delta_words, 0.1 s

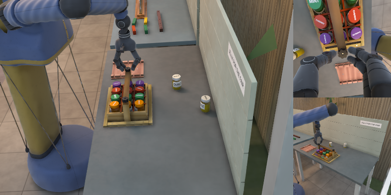R -168 1025 1755, 0 100 0, -97 0 24, 33, tips 0 -28 177, 15 27 178, -15 27 178. Base. Camera 1185, -4 58 82, 100 6 0

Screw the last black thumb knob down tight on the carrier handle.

R away 1 ccw 24 close 1t500501500i500500500m500500500 B500500500
